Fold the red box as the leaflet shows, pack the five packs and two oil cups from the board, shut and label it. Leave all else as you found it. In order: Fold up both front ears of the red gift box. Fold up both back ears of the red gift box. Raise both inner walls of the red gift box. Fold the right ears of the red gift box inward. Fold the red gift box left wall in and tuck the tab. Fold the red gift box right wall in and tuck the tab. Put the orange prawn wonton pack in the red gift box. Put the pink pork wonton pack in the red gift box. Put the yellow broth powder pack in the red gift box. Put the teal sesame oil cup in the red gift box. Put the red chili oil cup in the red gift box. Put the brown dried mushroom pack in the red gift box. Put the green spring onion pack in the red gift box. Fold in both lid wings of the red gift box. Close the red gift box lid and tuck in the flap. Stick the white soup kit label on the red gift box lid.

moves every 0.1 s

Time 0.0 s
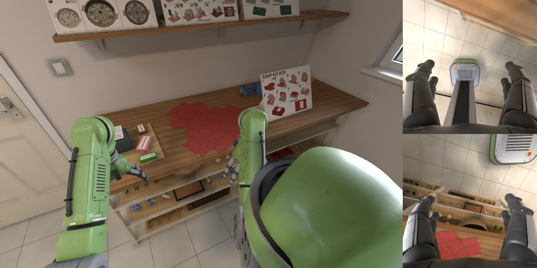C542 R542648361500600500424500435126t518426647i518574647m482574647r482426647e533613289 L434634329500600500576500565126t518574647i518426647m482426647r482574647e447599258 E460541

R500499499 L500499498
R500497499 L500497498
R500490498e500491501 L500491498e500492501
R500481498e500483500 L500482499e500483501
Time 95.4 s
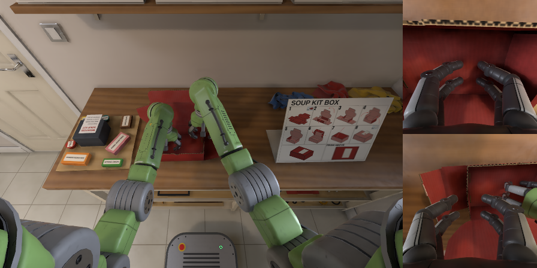C555 R503653357498600508400498499046t519469647i518531647m482531647r482469647e534607284 L463682358500600507400500497025t519521646i518480645m482480646r482520646e456618278 E500555

R531491493496499516500e526505490 Lt500492498i500512497m500512496r500487496e499505495
R542489490495498521500 Lt499490497i500514496m500512496r500488495
R550494491496498523500 Lt499492498i500510497m500507497r500494497
R554501493496498522500 Lt499504503i500490504m500489504r500512504
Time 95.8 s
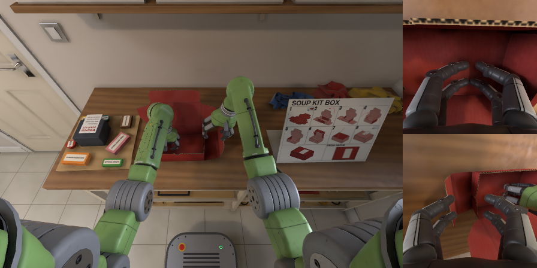C555 R517650353472596502404472498055t519465647i518535646m482535647r482465647e546609278 L463682358499600506400499497009t519517643i518492642m482492642r482507642e456618278 E500555

R554510496497498518500 Lt500505504r500514505
R551516499498499514500 Lt500506505m500489504
R538516501499500509500 Lt500505504i500489503
R525512502500500506500 Lt499505504i500489503
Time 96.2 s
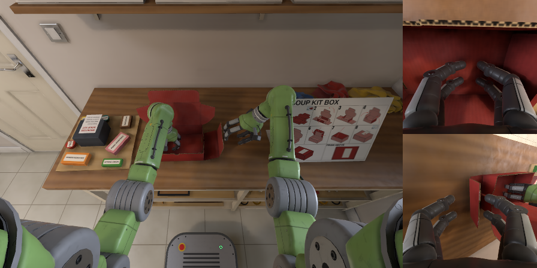C555 R535654353453588499412453497055t519465647i518536646m482535647r482465647e556611278 L463682358499600507400499497019t519520645i518485645m482480647r482520646e455618278 E500555

R512506501 Li500490503
Li500490503
hold
Li500490503
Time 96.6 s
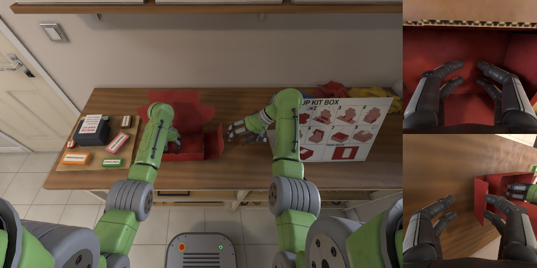C555 R540656353449586499414449497055t519465647i518536646m482535647r482465647e557611278 L463681359498600507400499497023t519520647i518481646m482479647r482521647e456617278 E500555

Lt499505503
Li500490503
R499501502 Lt499506503i500490503
R498501503 Lt499506502i500490503
R498501503 Li500489503
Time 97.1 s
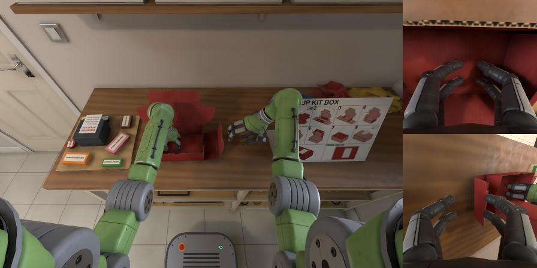C555 R539656353450586499414450497055t519465647i518536646m482535647r482465647e557611279 L463681359499600507400499497024t519520647i518480646m482479647r482521647e456617278 E500555

hold
Lt499506502
Li500488503
R499502501
R499506501
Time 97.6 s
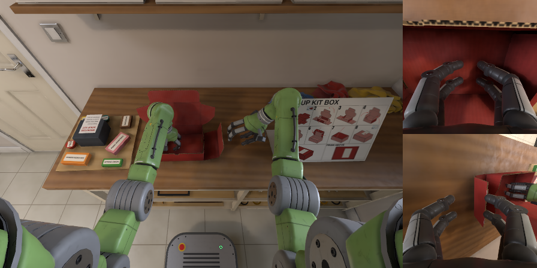C555 R539656353450586499414450497055t519465647i518536646m482535647r482465647e557611279 L463681359499600507400499497024t519521647i518480646m482479647r482521647e456617278 E500555

R498512501 Lt498507502i500487503
R497520500
R496528500500500501500
R496532500 Li500486503
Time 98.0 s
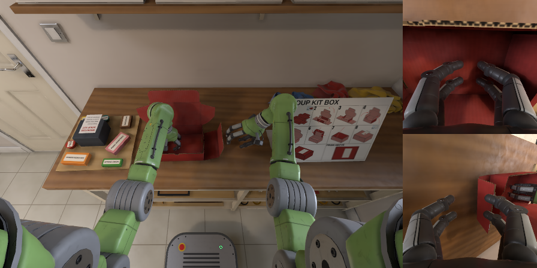C555 R538664353449586499414449497055t519465647i518536646m482535647r482465647e557615278 L463681358499600507400499497025t518521646i518480646m482479647r482521647e455617278 E500555

R496533500
R495529500 Li500486504
R495523500500501500500 L500514498i500486504
R496516501
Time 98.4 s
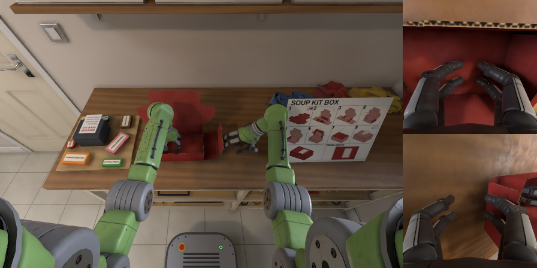C555 R536675353448586499414448497055t519465647i518536646m482535647r482465647e556620278 L463682358499600507400499497025t518521646i518480646m482479647r482521647e455617278 E500555

R497510501500500500500 Lt499507503i500485504
R498505501
hold
hold
Lt499508503i500485504
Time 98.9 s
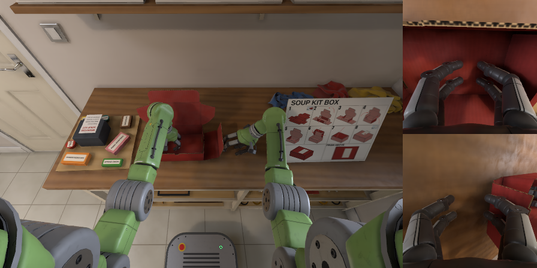C555 R536678353448586499414448497055t519465647i518536646m482535647r482465647e556621278 L463681359499600507400499497025t518521646i518480646m482479647r482521647e455617278 E500555

R499500501
R493500501500500503500 Li500484504
R487500501500500506500
R482500500500500508500
R480500500499500509500 Li500484505
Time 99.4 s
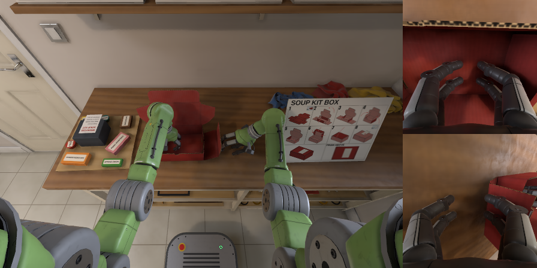C555 R531677353443582499418443497055t519465647i518535647m482535647r482465647e556622278 L463681359499600507400499497025t518521646i518479646m482479647r482521647e455617278 E500555

R478500500499500509500
R477500501500500509500
R476502501500500508500i500505501m500505501 Li500482504
R474505500499500506500i500508503m500508502
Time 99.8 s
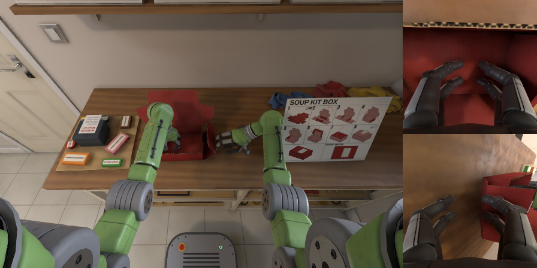C555 R524675353433574499426433497049t519465647i518530645m482530645r482465647e554622278 L462681359499600507400499497027t518523647i518480647m482479647r482521647e454618279 E500555

R477504501499500504500i500507502m500507502 Lt499504501
R483500501500500503500i500505501m500505501 Li500482504
R491496501500501503500
R495492501500500503500 Lt500505502
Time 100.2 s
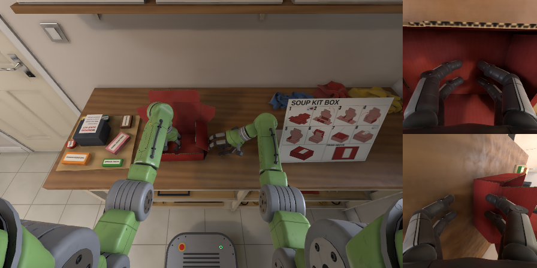C555 R517676352429570499430429497057t519465647i518537647m482537647r482465647e554623277 L463681359500600507400500497027t518521647i518478647m482479647r482521647e456617278 E500555

R495486503500500504500m500501500 Li500484504
R492482505499500505500i500501500
R488481506499500505500
R486483505500500504500t500501500i500498500m500498500r500501500 Lt500505501
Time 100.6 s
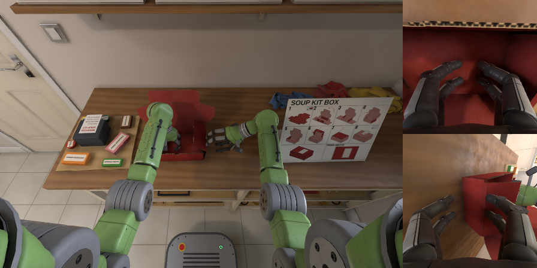C555 R514669353424565498435424498057t519465647i518537647m482538647r482465647e554621279 L463681359500600507400500497027t518521647i518478647m482479647r482521647e455617278 E500555

R483486505500500503500t500504499i500494499m500494499r500505499 Li500485503
R481489505t500509499i500487498m500487498r500512498 Lt500504501
R479493506t500515497i500479495m500478495r500522495 Li500485504
R478497506t500519496i500475493m500474493r500525493
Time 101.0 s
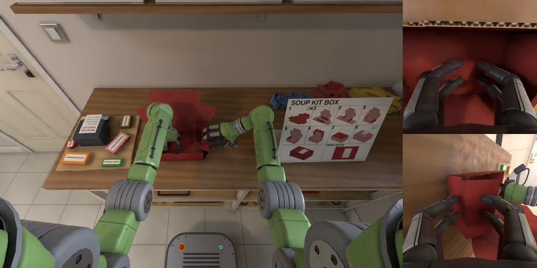C555 R508664354422563498437422498041t519471646i518528646m482529646r482473645e552620280 L463681359500600507400500497028t518521646i518478646m482479647r482521647e455617278 E500555

R479501504500500499500t500497501i500505502m500504502r500494502
R481504502500500496500t500490503m500513504r500485504
R486506501500500491500r500481506
R487513500500500487500t500502501i500500501m500501501r500489506 Lt500502502
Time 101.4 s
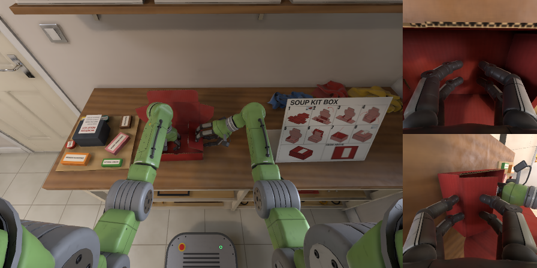C555 R501663356427568499432427498039t519472646i518527646m482527646r482481642e549619280 L462682359500600507400500497028t519523647i518480646m482479647r482521647e454618279 E500555

R489517500499500486500t500507499i500489498m500489498r500501504
R491521500499499487500t500516495i500475492m500475492r500512499 Lt500500501
R491524500499499490500t500523490i500465484m500465484r500523493
R491525500499499492500t500525487i500463478m500465479r500527489 Lt500500501
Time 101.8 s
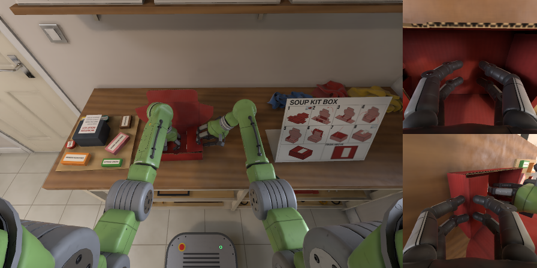C555 R500667357440580501420440497008t519487642i518511642m482511642r482491636e546619280 L462681359499600507400499497029t519524647i518479647m482479647r482521647e454618279 E500555

R493526499498499493500t500512494i500477488m500477488r500517497 Lt499498501i500483504
R494530498497498493500t500503499i500486494m500486494r500507502
R493530498497498495500t500495503i500493498m500492497r500498507 Lt500497500
R493532498497498496500t500494503i500495499m500493498r500496508 Lt500497499
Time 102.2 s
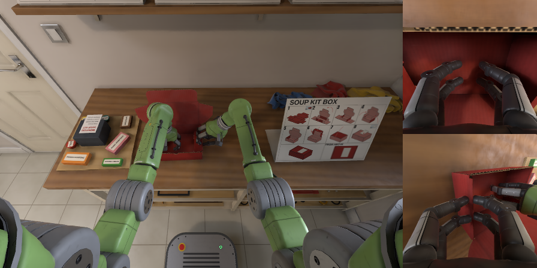C555 R501668358446584502416446497003t519492640i518511642m482512642r482496633e545619282 L462681360499600508400499497030t518524648i518478647m482479647r482521647e454618280 E500555

R493531498i500494499m500493498r500494510 Lt501496499i500485503
Rt500499500i500489496m500488496r500492513
Rt500504499i500483494m500482494r500494514 Lt501495499
Rt500505498i500481492m500480492r500494513 Li500486503
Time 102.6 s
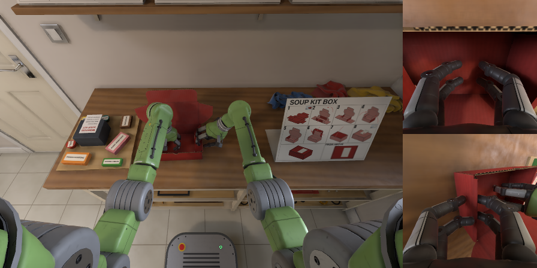C555 R501670358446584503416446497013t519488642i518517644m482518644r482501627e545619282 L462681360500600508400500498029t518523647i518478647m482479647r482521647e454618280 E500555

Lt500495499
Rt499500500i500483493m500482493r500493514
R498503504499500500500t500499501i500484494 L498503504
Lt500496499
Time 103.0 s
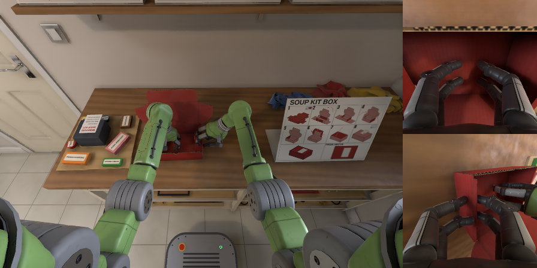C555 R502670358445584503416446497010t518490641i518516644m482517644r482500629e545619281 L462681359500600507400500497027t518520647i518477647m482479647r482521647e454617280 E500555

R497505504 L498503504500500500500t500499500
Rr500496508 L500504500t500502500i500492502
Li500494501
R497513496498498498500t500496501i500492497m500490496r500491510 L500506498t500502500i500496501
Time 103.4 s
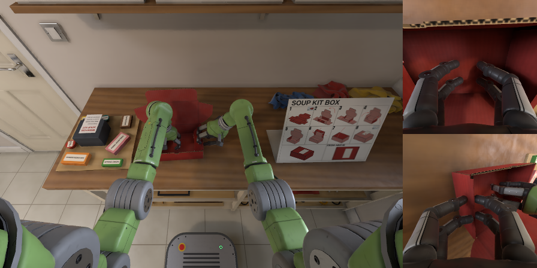C555 R502668358446584504416446497009t519489642i518514644m482516644r482499633e546619279 L463681359500600507400501498031t518520646i518473648m482479647r482521647e455617278 E500555

R495525491496497496500t500494502i500496498m500494498r500488511 L500513499501500500500i500496501
R494534487494496495500t500487505i500508503m500506503r500480513 L499518499i500497501
R494535486493497496500t500494504i500505503m500504503r500479515 L498518499500500500500i500497502
Ri500503503r500472519
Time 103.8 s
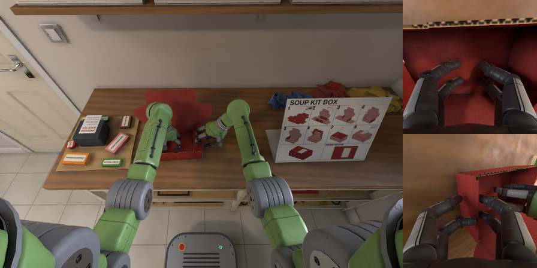C555 R501672358448585501415448497029t519479646i518523647m482524647r482505625e544619282 L462682360501600508400501498030t519522646i518476646m482479647r482521647e454618280 E500555

Ri500498501r500464525 Li500497503
R496501503500500499500i500496500m500494499r500457526 L497502503t500499501i500497503
Ri500495499m500493499r500453526 Li500498503
Ri500495499m500492499r500456520 L497503502501500500500
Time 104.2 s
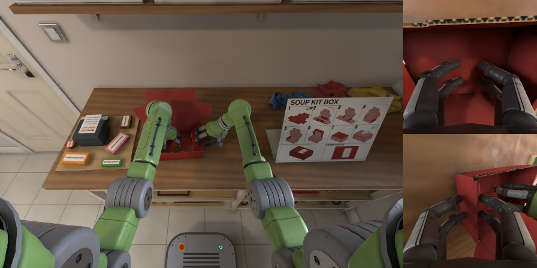C555 R502671358447585502415447498027t519480647i518523648m482524648r482475649e545619280 L462681360501600507400501498031t519521647i518474648m482479647r482521647e455617279 E500555

Ri500495499m500493499r500499500 Li500501501
Ri500496498m500494498r500515496 Li500504501
Rm500494498r500516496 Li500505500
R503507495499499499500i500496499 L500510495i500506499
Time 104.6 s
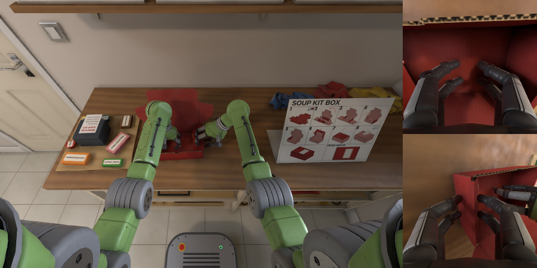C555 R502671357448585501415448497025t519480647i518521647m482521648r482474648e546619280 L463681360502600507400502498032t519521647i518473648m482479647r482521647e456617278 E500555

R502514489497499499500i500496499 L501518492501499502500i500506499
R502515488497499499500m500493498 L500520491500499503500i500506499
Rm500493498 L499520491i500506500
Rm500492497 Li500506500
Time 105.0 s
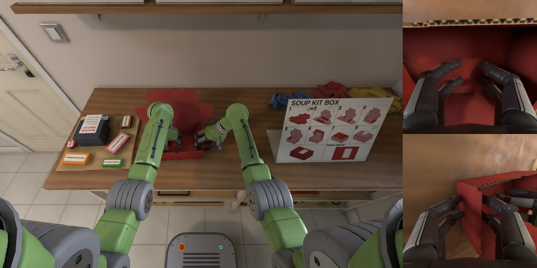C555 R502675355448586499414448497025t519480647i518521647m482522647r482479647e546620280 L464681360500600509400500497030t518523647i518476646m482479647r482521647e456618279 E500555

Ri500495498m500491497 Li500507500
Ri500494498 Lt501498500
R503505499t500497500i500497498m500494497r500497500 Li500508500
R504509501499499502500t500495500i500500499m500496497r500495500 Lt501497500
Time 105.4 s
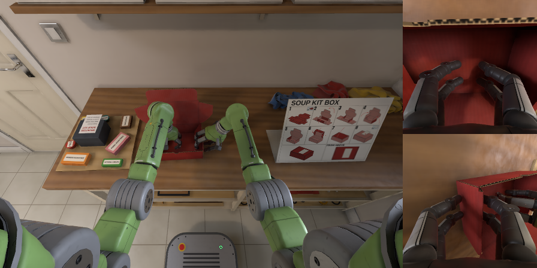C555 R502675355448585499415448497028t519478647i518523646m482523646r482478647e545620280 L464681360500600508400500497030t518523647i518476646m482479647r482521647e456617279 E500555

R505514502499499504500i500500499
R506517503499499506500i500499499m500495498 Lt501496500i500509500
R506519504499499507500
R507521505499498507500 Li500510500
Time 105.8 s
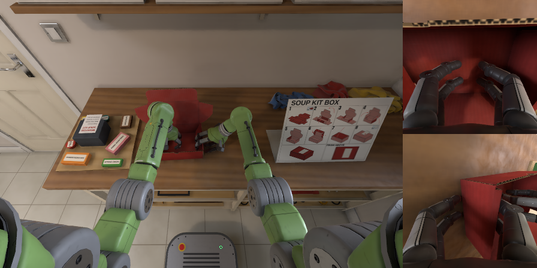C555 R502680357440580497420440495035t519478646i518529647m482530646r482477646e547621282 L464681360500600509400500497029t518522647i518477646m482479647r482521647e456617279 E500555

R507521504499499507500t500503500i500498500m500497500r500504500 Lt501496500
R506523503499499505500t500501501i500499500m500499500r500502501
R504524503499499504500t500502500i500485497m500486497r500505499
R503523502498499501500t499512494i500463487m500464487r500519490 Li500505501
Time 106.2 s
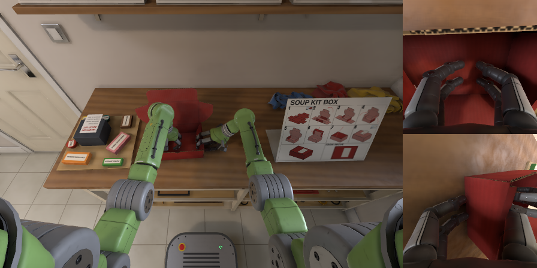C555 R503682360435576497424435493029t519489643i518533646m482533646r482491642e548622287 L464682361500600509400500497018t518517646i518483646m482479647r482521647e456618281 E500555

R502522501497500499500t499521488i500448475m500448476r500530480 Lt501501501i500503501
R502521500497500498500t500521487i500449474m500449474r500531478 Lt501502501i500502501
R503521500497500499500t500516491i500458479m500458479 Lt501503502i500501502
R504522500496500501500i500464483m500464482r500532479 Lt501504502i500500502
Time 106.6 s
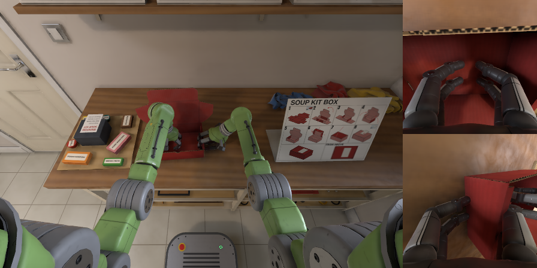C555 R504682360441581498419441492007t518495640i518518641m482518641r482491641e548622288 L464682361500600509400500497018t519517646i518483646m482479647r482521647e456618281 E500555

R504521500496500502500r500531479 Lt500505502
R503521500497500502500i500464482 Lt500506502i500499502
R503521500497500502500r500530480 Lt500507502i500498502
Lt500508502i500497502
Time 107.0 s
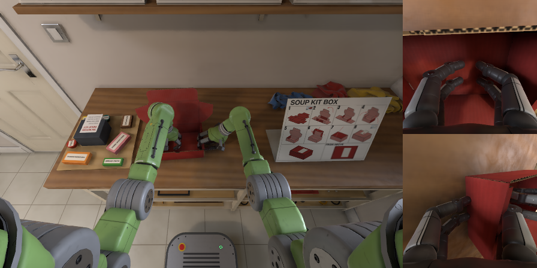C555 R504683360443582497418443492006t518496639i518518641m482518642r482493641e547622288 L464682361500600509400500497019t519517645i518483646m482479647r482521647e456618281 E500555

R503520500497501502500 Li500496503
L498519498t500509503i500495503
Lt500509503i500494503
Lt500510504i500493504
Lt500511504i500492504
Rt500510494i500473488m500473488r500522487 Li500491504
R503519500t500503499i500492498m500492498r500507497 Lt500512504i500490504
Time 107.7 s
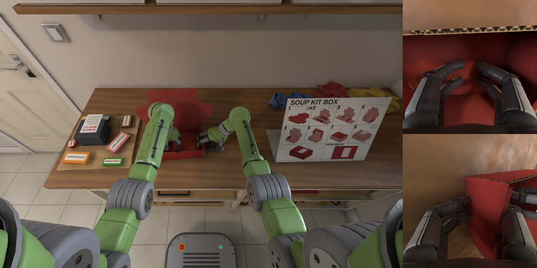C555 R503682360444583498418444492006t518496639i518518641m482519642r482493641e547622287 L464682361500600508400500497019t519518645i518483645m482479647r482521647e456618281 E500555

R503518500t500499500i500501500m500501500r500499500 Lt500513504
R503516500497500502500t500498500r500498500 Lt500514504i500489504
R503513500497500501500i500499500m500499500r500496501 Li500488504
R502509499497500499500t500497501i500497500m500497500 Lt500515504i500487504
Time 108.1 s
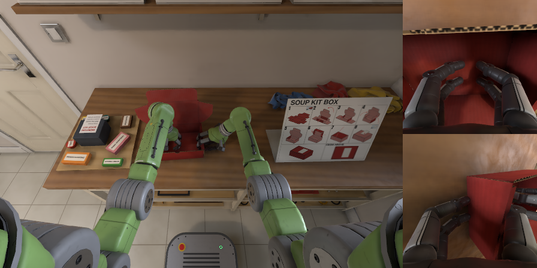C555 R504683359443582497418443493016t518494640i518526642m482526643r482494640e547622286 L463682360499600508400500497019t519518645i518483645m482479647r482521647e456618280 E500555

R502504500497500497500i500496500r500495502 Lt500516504i500486505
R500499500498500492500i500495499m500495499r500495501 Li500485505
R499492501499500488500i500494499m500494499r500496501 L498518497t500517504i500484505
R497484501500500483500r500499500 L498515497i500483505
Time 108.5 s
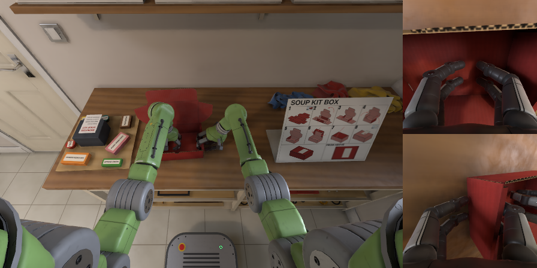C555 R504681358454589496412454493014t518492640i518523642m482523642r482489642e544620285 L463682359499600507400499498019t519519645i518484645m482479647r482521647e455617279 E500555

R495478502501500481500i500495500m500495500 L497510497t500518505i500481505
R495475501501500482500r500501500 L497498497i500480505
R496473500501500484500 L498485497
R497471499501500486500i500501500m500500499 L500470498t499507501i500487502
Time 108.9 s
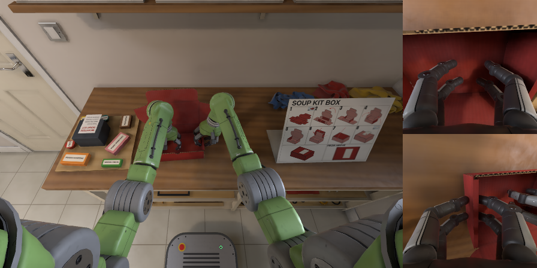C556 R504670357477597498403477493010t518492640i518519642m482519642r482489642e540614283 L463677357499600507400499497054t519536650i518466650m482479647r482521647e456616276 E500555

R500471497501500488500t500498501i500503500m500503500r500498501 L501459497t500494498i500500499m500496500r500504500
R508473493500500490500i500502500m500502500 L499462495t500496497i500502497m500490500r500510500
R518475490500501492500t500494502i500501501m500501502r500494502 L496468494t500502497i500498497m500485500r500514500
R530478486500501494500t500490504i500501503m500502503r500492503 L492477494t500511498i500491498m500483500r500517500
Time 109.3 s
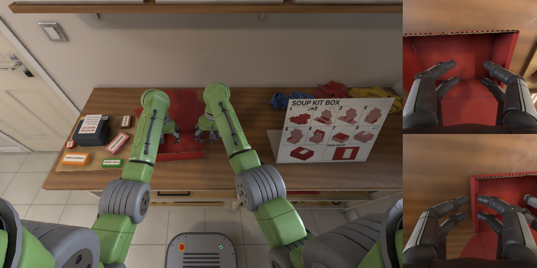C555 R508659355490599500401490494018t518488642i518521643m482521643r482485643e538609283 L462663356499600508400499498053t518534647i518465647m482468647r482532647e456611275 E500555

R541481483500501495500t500489504i500502503m500502503r500491503 L490484492t500515499i500486499m500482500r500518500
R547482480499501496500t500492503i500502502m500502502r500493502 L488489491
R550482479499502497500t500495502i500502502r500495502 L488489490
R551482479499502497500t500497501m500501501r500497501 L487489490e496501495
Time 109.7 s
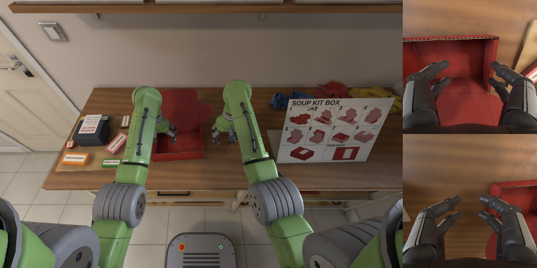C555 R527652347495600500400495496031t518477646i518524646m482524646r482477646e544607274 L457658353499600508400500497078t518547646i518453647m482453647r482547647e454609272 E500555

R551483478499502496500 L488490490e496504495
R548483479499501496500t500499500r500499500 L488491490e497503496
R544485482499501497500e507497491 L489492491e497502496
R534489486500501498500e506502496 L492493494e498503498
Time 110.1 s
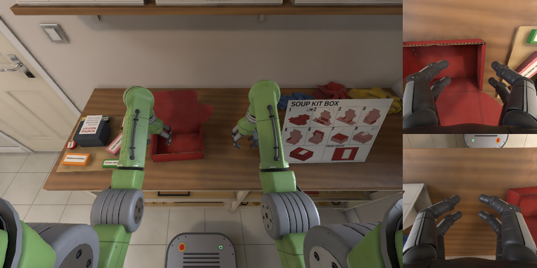C555 R546646340499600500400499498032t518476646i518524647m482524647r482476647e549606267 L452655349499600508400499497078t518547646i518453647m482453647r482547647e453611270 E500555

R522494490500501498500e505510498 L495496496e499503500
R511497494e502507500 L497498498
Re501503502
hold
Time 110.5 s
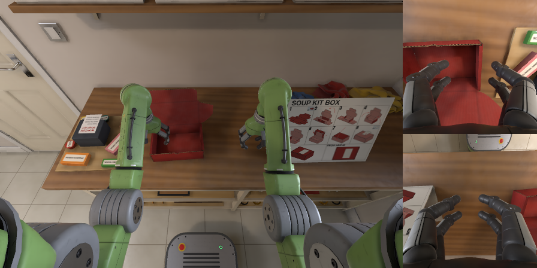C555 R550643338500600500400500498032t518476646i518524647m482524647r482476647e551607265 L451653349499600507400499497078t518547646i518453647m482453647r482547647e452611269 E500555

hold
R500500499
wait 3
L492501497501500500500t500503500i500497500m500497500r500503500
L481502495t500508500i500491500m500491500r500509500
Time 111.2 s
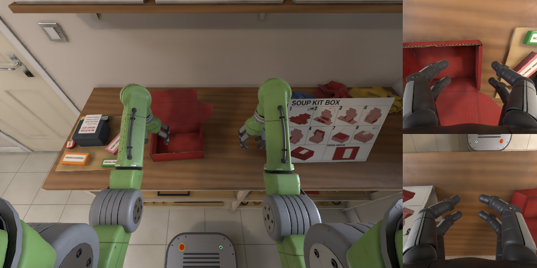C555 R550643338501600500400501498032t518476646i518524647m482524647r482476647e551607266 L450653349499600508400499497080t518548646i518452647m482452647r482548647e452611269 E500555

L465504492502501500500t500513500i500486500m500486500r500514500
L452504489504501500500t500517500i500483500m500484500r500516500
L443506487504501500500i500487499m500487499r500513499
L440506486504501500500t500508500i500493500r500508500
